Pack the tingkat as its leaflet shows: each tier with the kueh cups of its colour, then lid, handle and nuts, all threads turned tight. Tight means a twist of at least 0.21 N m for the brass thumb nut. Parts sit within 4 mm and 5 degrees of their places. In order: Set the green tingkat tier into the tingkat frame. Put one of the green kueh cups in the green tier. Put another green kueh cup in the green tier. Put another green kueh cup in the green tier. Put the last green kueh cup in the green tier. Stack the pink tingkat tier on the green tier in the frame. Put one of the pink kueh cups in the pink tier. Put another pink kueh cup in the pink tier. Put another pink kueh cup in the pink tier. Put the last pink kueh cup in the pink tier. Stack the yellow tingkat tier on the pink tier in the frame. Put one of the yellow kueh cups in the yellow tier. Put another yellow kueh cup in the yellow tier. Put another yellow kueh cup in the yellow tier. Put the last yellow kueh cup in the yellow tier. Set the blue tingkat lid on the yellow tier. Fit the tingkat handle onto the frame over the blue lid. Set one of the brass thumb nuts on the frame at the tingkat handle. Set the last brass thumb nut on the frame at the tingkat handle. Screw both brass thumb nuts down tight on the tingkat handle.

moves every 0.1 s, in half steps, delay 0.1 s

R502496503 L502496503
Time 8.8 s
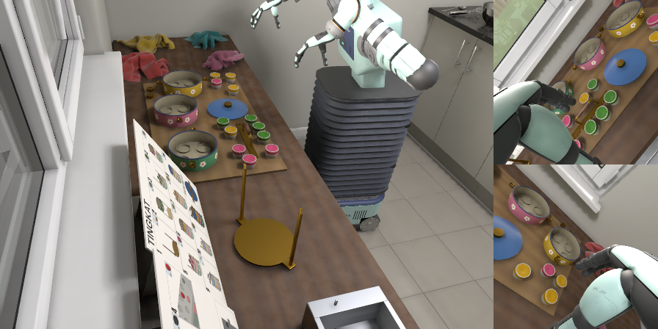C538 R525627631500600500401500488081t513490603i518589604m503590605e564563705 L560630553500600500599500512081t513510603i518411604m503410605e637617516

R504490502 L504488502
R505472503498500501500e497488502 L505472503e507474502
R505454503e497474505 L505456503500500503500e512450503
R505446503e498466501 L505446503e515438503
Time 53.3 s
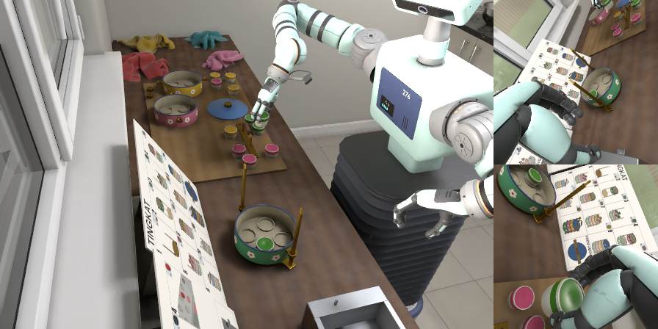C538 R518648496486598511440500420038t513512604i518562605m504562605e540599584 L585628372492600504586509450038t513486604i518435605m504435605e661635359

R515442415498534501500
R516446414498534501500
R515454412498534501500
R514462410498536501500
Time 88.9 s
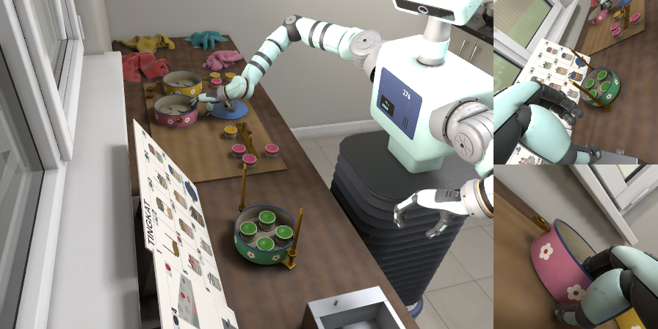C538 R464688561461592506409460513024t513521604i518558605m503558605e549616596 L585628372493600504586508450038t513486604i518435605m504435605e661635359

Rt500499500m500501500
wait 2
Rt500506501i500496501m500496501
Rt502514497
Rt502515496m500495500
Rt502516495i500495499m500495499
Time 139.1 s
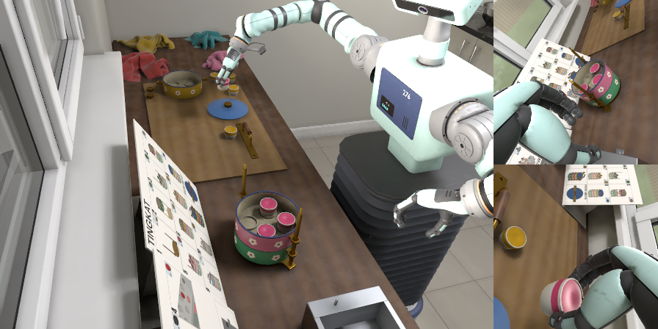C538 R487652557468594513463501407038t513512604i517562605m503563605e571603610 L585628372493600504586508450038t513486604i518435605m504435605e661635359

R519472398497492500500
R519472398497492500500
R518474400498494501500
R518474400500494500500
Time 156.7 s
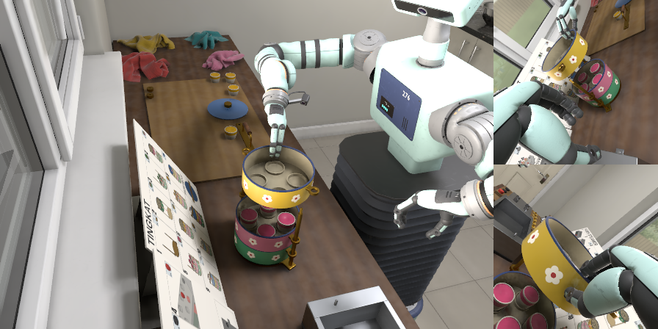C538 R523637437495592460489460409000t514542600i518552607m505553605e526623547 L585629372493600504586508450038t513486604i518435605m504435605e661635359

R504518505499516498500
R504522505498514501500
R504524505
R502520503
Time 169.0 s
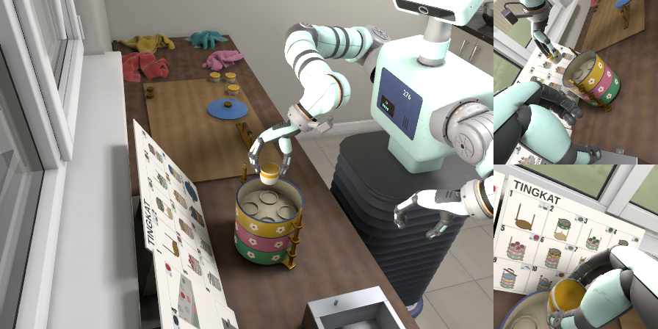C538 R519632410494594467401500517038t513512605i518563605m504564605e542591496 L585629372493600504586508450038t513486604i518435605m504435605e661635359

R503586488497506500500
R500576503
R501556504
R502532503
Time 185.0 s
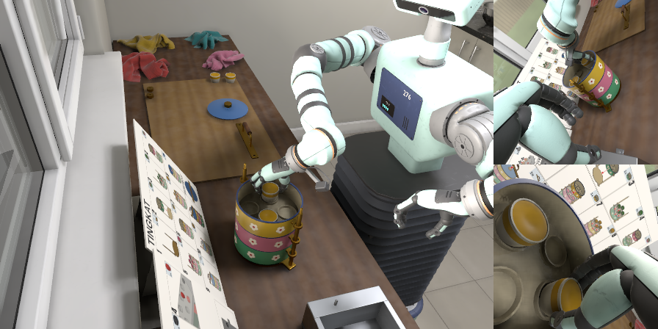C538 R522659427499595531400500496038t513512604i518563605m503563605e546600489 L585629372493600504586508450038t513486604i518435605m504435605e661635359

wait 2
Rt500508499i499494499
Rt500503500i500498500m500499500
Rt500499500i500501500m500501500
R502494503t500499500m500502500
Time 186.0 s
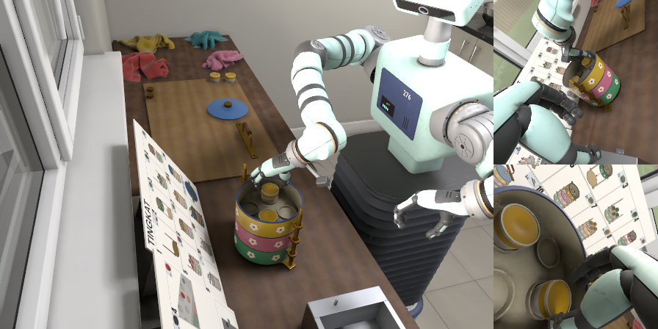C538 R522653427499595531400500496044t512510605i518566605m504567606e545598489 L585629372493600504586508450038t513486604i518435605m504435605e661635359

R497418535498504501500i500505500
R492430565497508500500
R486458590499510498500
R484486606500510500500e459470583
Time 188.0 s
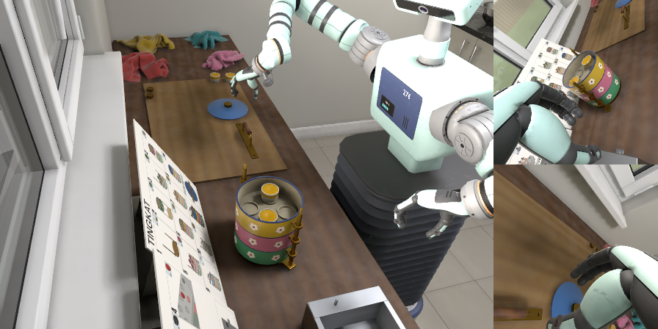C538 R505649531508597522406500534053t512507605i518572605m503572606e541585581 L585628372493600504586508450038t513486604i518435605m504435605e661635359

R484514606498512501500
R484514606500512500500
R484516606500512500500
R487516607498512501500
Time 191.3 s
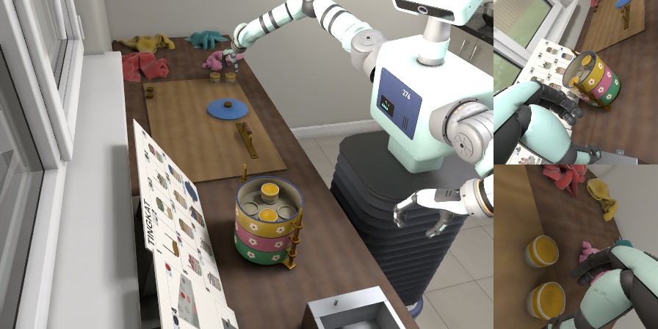C538 R491678642512599512428500570053t512507605i518572605m503572606e565597606 L585628372493600504586508450038t513486604i518435605m504435605e661635359

R501536504
R501532502
R503518500
hold
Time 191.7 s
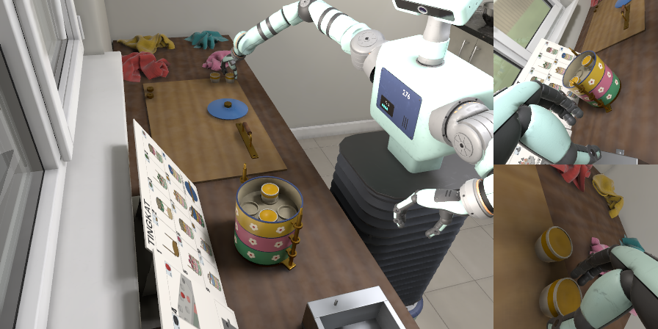C538 R491686643512599512428500570053t512507605i518572605m503572606e562601605 L585628372493600504586508450038t513486604i518435605m504435605e661635359

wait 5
R503496500
hold
hold
hold
Rt500503500i500495500m500495500
hold
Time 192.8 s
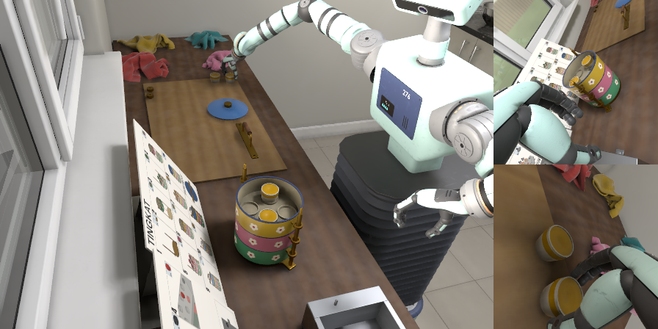C538 R491686643512599512428500570053t512507605i518572605m503572606e562601605 L585628372493600504586508450038t513486604i518435605m504435605e661635359

Ri500495500m500495500
Rt500503500i500495500m500495500
Ri500495500m500494500
Rt500503500i500495500m500494500
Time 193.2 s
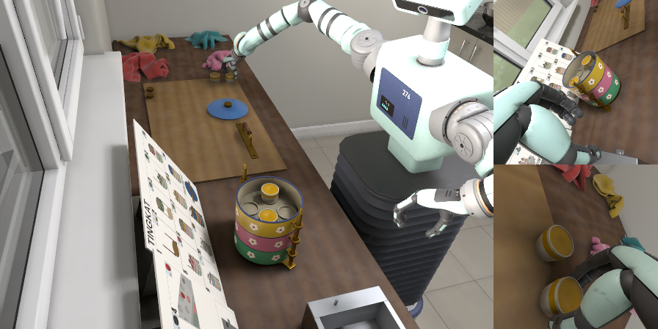C538 R491686643512599512428500570043t512510605i518565605m504565606e562601605 L585628372493600504586508450038t513486604i518435605m504435605e661635359

Rt500499500i500497500m500494500
Rt500502500i500499500m500499500
Rt501507499i500497499m500499499
Rt501513499i500495499m500499499
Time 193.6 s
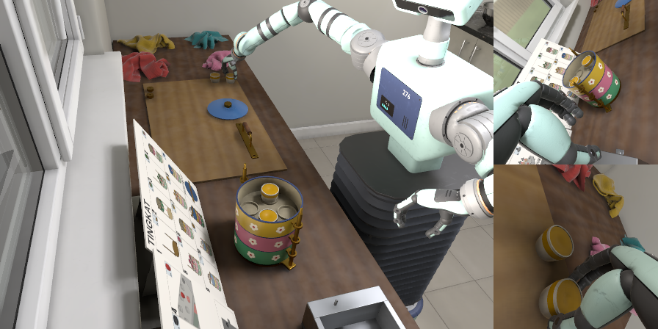C538 R491686643512599512428500570041t512509605i518563606m503562606e562601605 L585628372493600504586508450038t513486604i518435605m504435605e661635359

R503488500i500494499m500497499
R503470500t500512499i500492499m500495499
R501448494
R503426488500498500500
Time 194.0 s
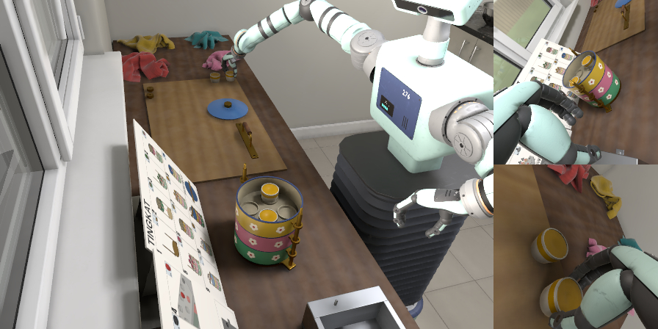C538 R491683643512599513428500570038t513512605i518562605m503562606e563600606 L585628372493600504586508450038t513486604i518435605m504435605e661635359

R502418468502492499500t501512498
R502426438502482499500
R502444415499476498500
R502462402499472498500
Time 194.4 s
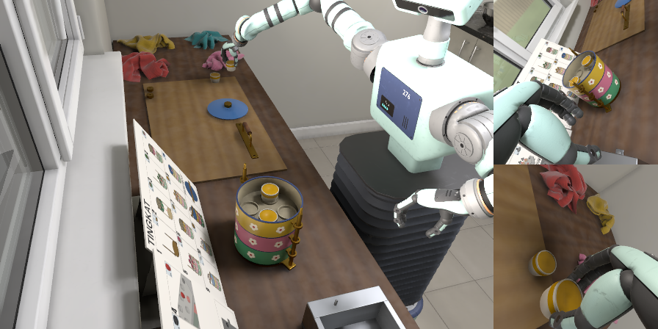C538 R491667633511598514422499563038t513512605i519562605m503562606e571593608 L585628372493600504586508450038t513486604i518435605m504435605e661635359

R501474395499468498500
R503476394498468501500
R503476394498468501500
R503476394499468498500
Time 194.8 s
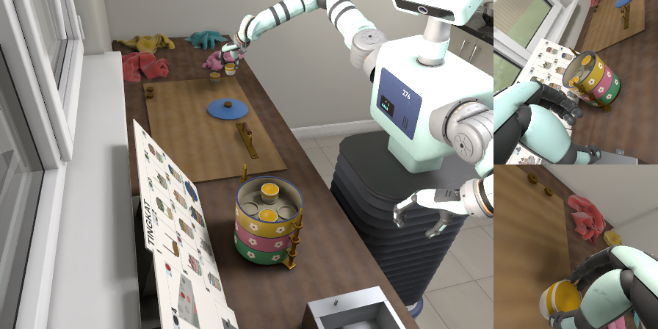C538 R491661610507598517410499543038t513512605i519561605m503562606e576590609 L585628372493600504586508450038t513486604i518435605m504435605e661635359

R502476392499468498500
R502478392497468500500
R503478394497468500500
R506476394499468498500
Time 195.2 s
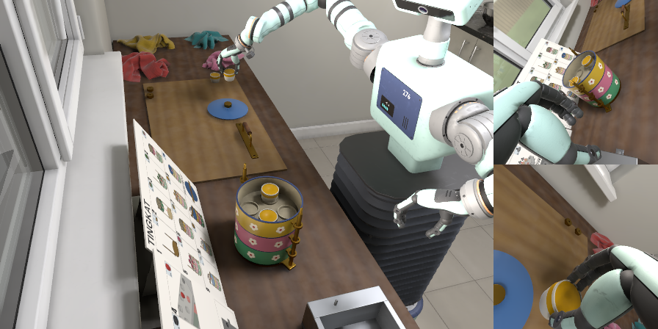C538 R490656587503598518402500520038t513512605i519561605m503562606e575589609 L585628372493600504586508450038t513486604i518435605m504435605e661635359

R507476395499468498500
R507476395500468500500e468496485
R509476394498468501500e464494480
R511476397497470500500
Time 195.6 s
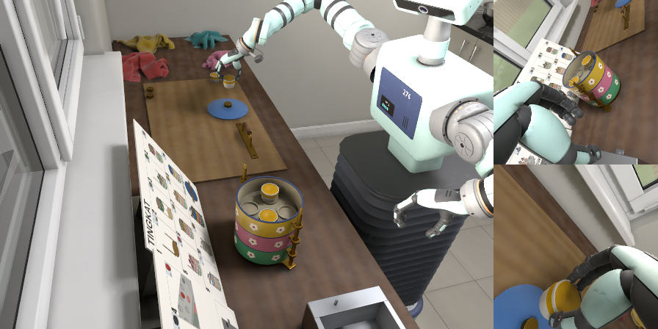C538 R491651563499598518400500495038t513512605i519561605m503562606e569589606 L585628372493600504586508450038t513486604i518435605m504435605e661635359

R512476399499470498500t500511498m501494498
R511474397500468500500
R514476398500468500500
R517476398499468498500
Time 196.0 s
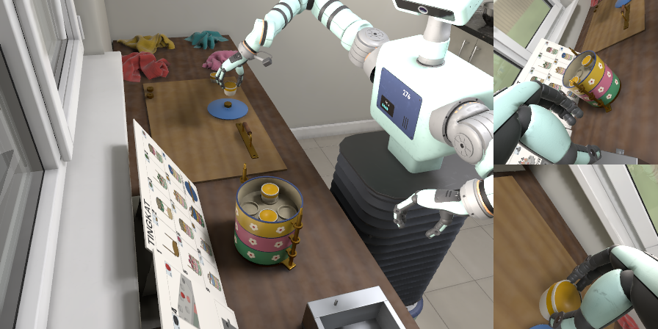C538 R493647540495598518404500472038t513511604i519561605m504562605e560588601 L585628372493600504586508450038t513486604i518435605m504435605e661635359

R517474398497468500500
R517474398497468500500
R518476400500468500500
R519476398498468501500e456486443
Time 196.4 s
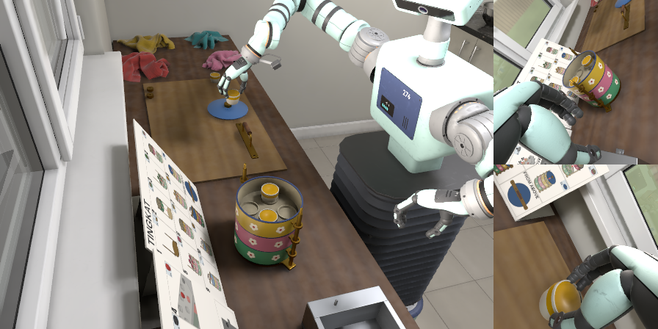C538 R496642517492598516414501449038t513511604i519561605m504562605e549588592 L585628372493600504586508450038t513486604i518435605m504435605e661635359

R521476400497468500500e459488441
R523474400499468498500
R523474400500466500500
R521474400498466501500
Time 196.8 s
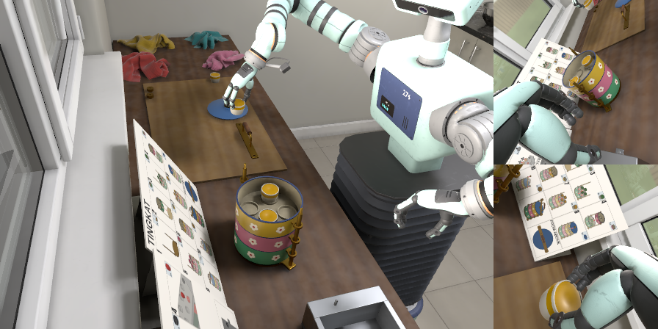C538 R500637494488598513429501430038t513511604i519561605m504562605e540585579 L585628372493600504586508450038t513486604i518435605m504435605e661635359

R521476400498468501500
R522478402497468500500
R519478401497468500500
R518480400498468501500
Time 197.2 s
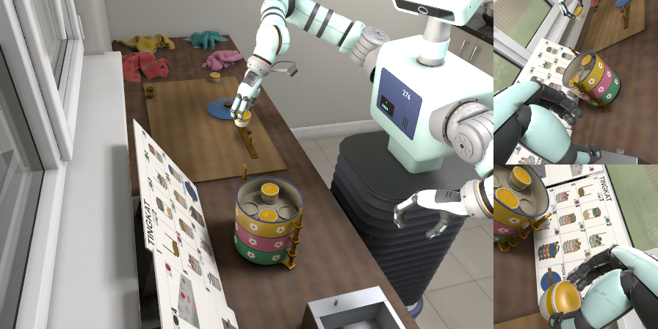C538 R504632471486599510449501414038t513511604i519561605m504562605e532585563 L585629372493600504586508450038t513486604i518435605m504435605e661635359

R518484400498468501500
R515488399498468501500
R512492399497468500500
R512496399497468500500
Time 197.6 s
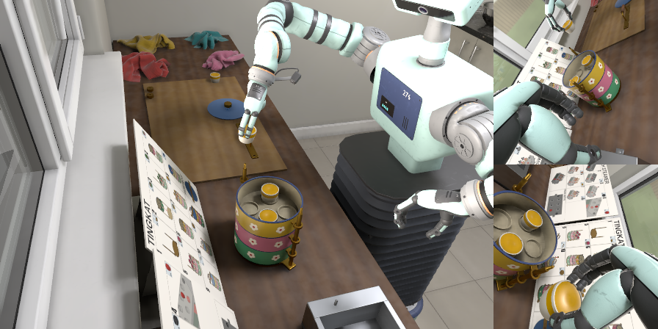C538 R507630447484598506472501404038t513511604i519561605m504562605e528587543 L585629372493600504586508450038t513486604i518435605m504435605e661635359

R511498400498468501500
R509502399498468501500
R508524413498472501500e518538407
R506558439497480502500e513546436
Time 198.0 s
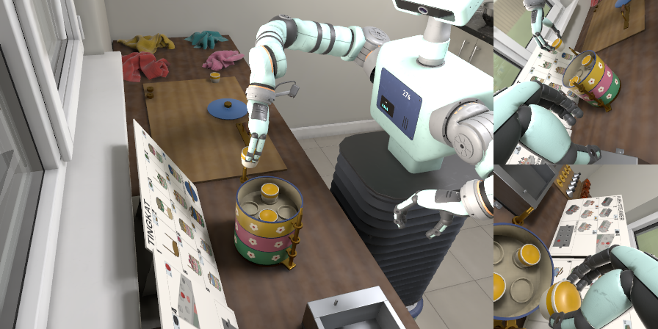C538 R509631424484599502496501400038t513511604i519561605m504562605e529593521 L585629372493600504586508450038t513486604i518435605m504435605e661635359

R502580468497488502500
R499586493
R498572504
R501550504
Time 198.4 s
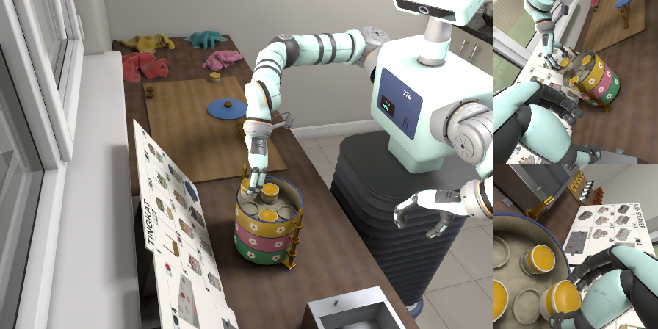C538 R510648417483599500504501400038t513511604i519561605m504562605e530604512 L585629372493600504586508450038t513486604i518435605m504435605e661635359

R502530503
hold
hold
R501496504
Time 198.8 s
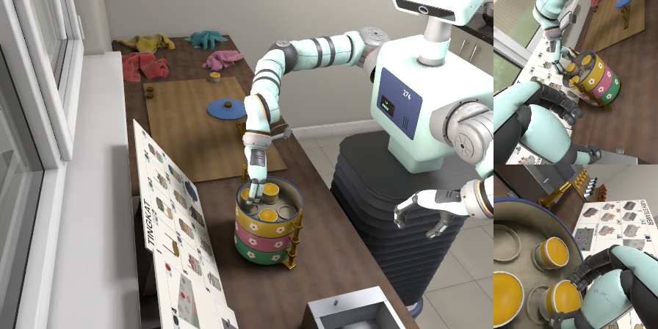C538 R510654417483598500504500400038t513511604i519561605m504562605e530608512 L585629372493600504586508450038t513486604i518435605m504435605e661635359

hold
hold
Rt501512499i498493498
R502496506
hold
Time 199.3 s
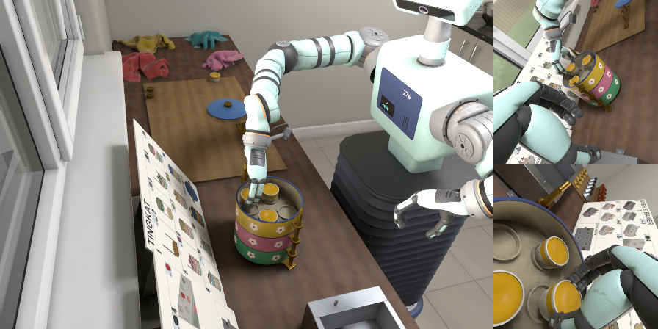C538 R510654417483598500504500400038t513511604i518561605m504562605e530608512 L585629372493600504586508450038t513486604i518435605m504435605e661635359

hold
hold
R503500500499500496500
R502504499498500491500
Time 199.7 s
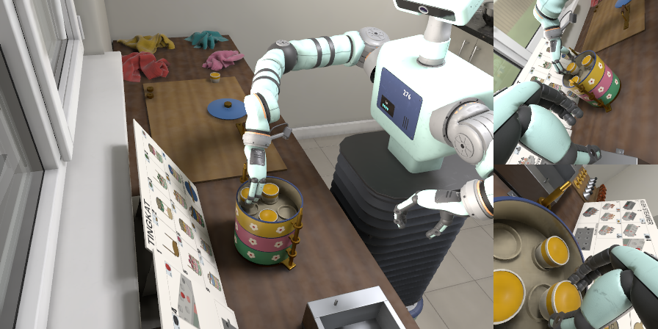C538 R510654418483598500504500400038t513511604i517561605m504562605e530608513 L585628372493600504586508450038t513486604i518435605m504435605e661635359

R500508497497500490500
R500512497497500490500
R502516499498500494500
R504516502
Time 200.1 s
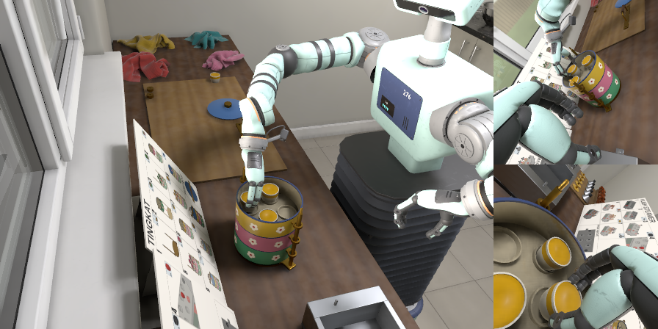C538 R510656416490599498504498400038t513511604i517561605m504562605e531611511 L585629372493600504586508450038t513486604i518435605m504435605e661635359

R502508503
Rt499512499i500494499
hold
hold
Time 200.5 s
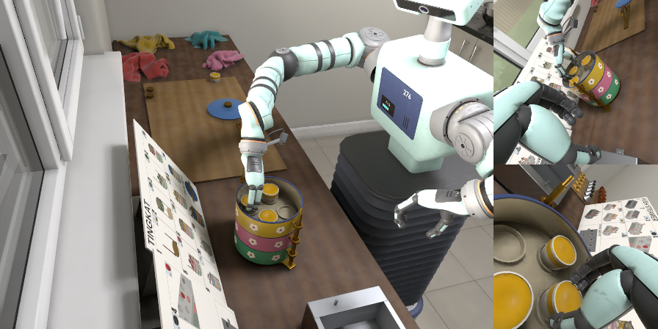C538 R510658416491600498503498400038t513511604i517560605m504561605e531613511 L586628372493600504586508450038t513486604i518435605m504435605e661635359

Rt500506500i500497500m500498500
Rt501500500i499500500m500499500
Rt500499500i500501500m500501500
R501498504t500499500i500502500m500502500
R501482504t500498500i500502500m500503500
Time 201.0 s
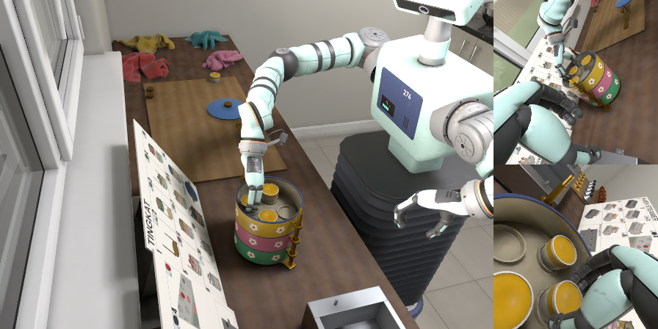C538 R510659416491600498503498400040t513509604i517562605m503562605e531613511 L585629372493600504586508450038t513486604i518435605m504435605e661635359

R501460504t500497500i500503500m500503500
R501434504t500495500i500508500m500508500
R500416510500502500500t500497500i500508500e500450503
R498420537500512497500t500499500
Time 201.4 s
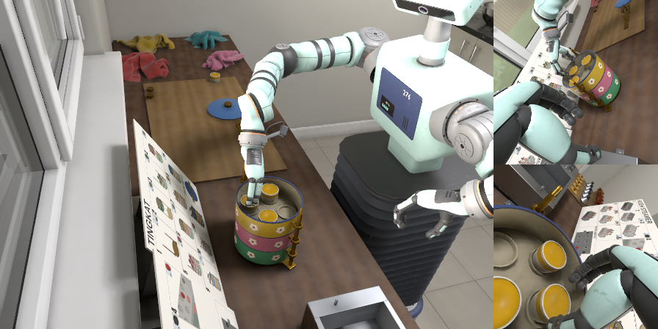C538 R510651416491600498503498400047t513506605i517566605m503567605e531609511 L585628372493600504586508450038t513486604i518435605m504435605e661635359

R492434567499522496500t500501500i500503500
R485462591499530496500m500501500
R483488605499534493500t500501500
R482502610499536493500
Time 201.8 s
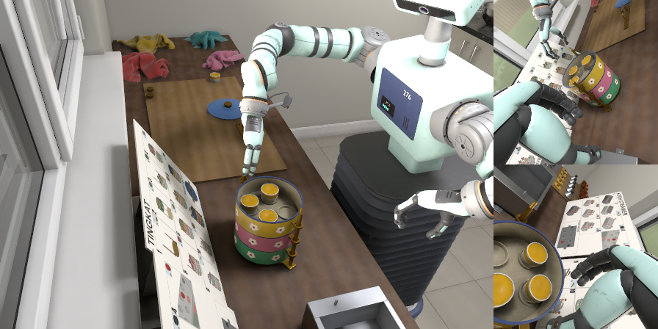C538 R508638429492600498488498401054t513506604i517572605m503572605e527598525 L585629372493600504586508450038t513486604i518435605m504435605e661635359

R482506610499536493500
R484506609499536493500e506480595
R483508608499536493500
R483510608499536493500
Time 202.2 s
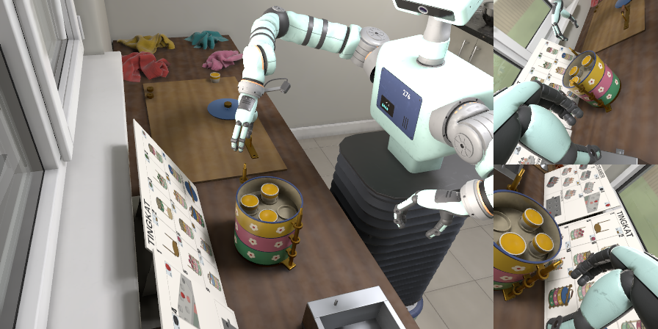C538 R504639453497600498462497408053t513506604i517572605m503572605e527594548 L585629372493600504586508450038t513486604i518435605m504435605e661635359

R482512610499536493500
R482514610498536494500
R482514610498536494500
R481514609498536494500
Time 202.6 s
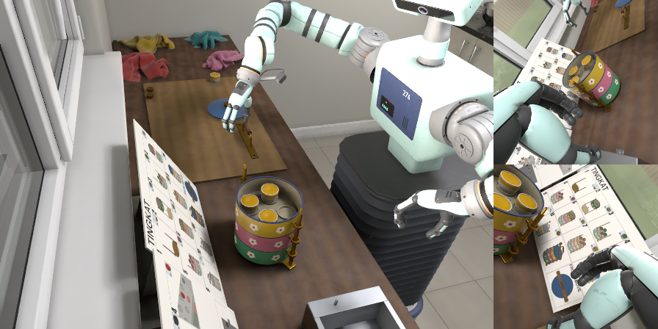C538 R500642476501600497438498422053t513506604i517572605m503572605e532592568 L585628372493600504586508450038t513486604i518435605m504435605e661635359

R483514608496534495500
R483516608496534495500
R483516608496536495500
R481514606498536497500
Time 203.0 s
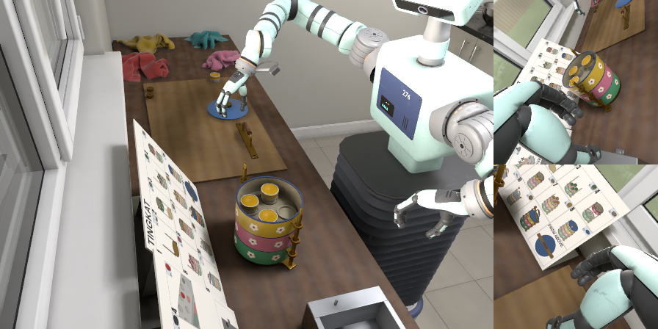C538 R496645500503600493419498441053t513506604i517572605m503572605e542593585 L585628372493600504586508450038t513486604i518435605m504435605e661635359

R481514606498534497500
R484514606495536497500
R484514606496536498500
R484514606496534498500
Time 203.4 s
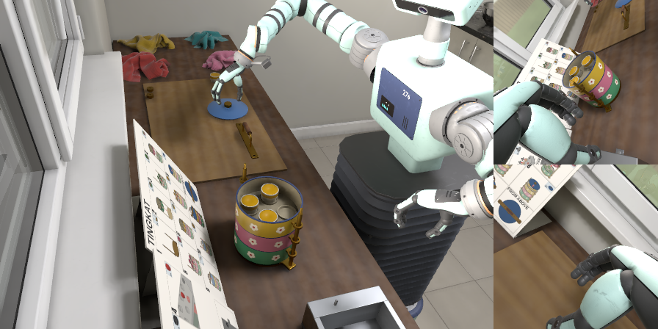C538 R492649523503599488406499466053t513506604i517572605m503572605e554593598 L585628372493600504586508450038t513486604i518435605m504435605e661635359

R484514606494534499500
R484514606494536499500
R483514605496536498500
R484514606496536501500
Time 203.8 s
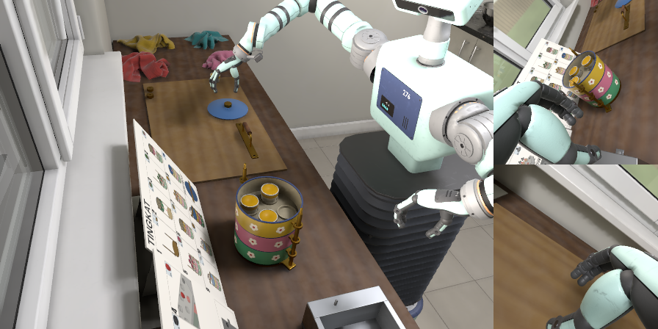C538 R489653546500599483400499492053t513506604i517572605m503572605e565591605 L585628372493600504586508450038t513486604i518435605m504435605e661635359

R486514605496536501500
R486514605496534501500
R486514605496534501500
R486514605496536501500
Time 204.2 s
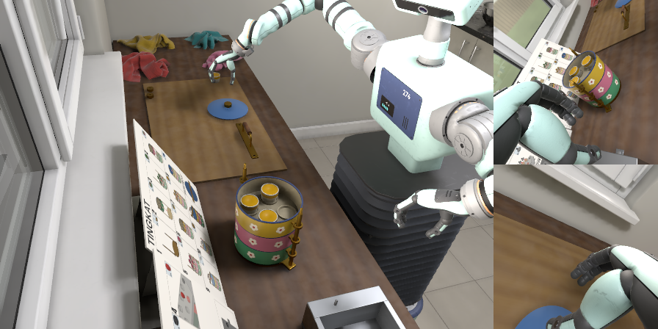C538 R485657570495598480402499519053t513506604i517572605m503572605e572590608 L585628372493600504586508450038t513486604i518435605m504435605e661635359

R486514605494536502500
R486514605495536504500
R486514605497536502500
R486512605495536504500
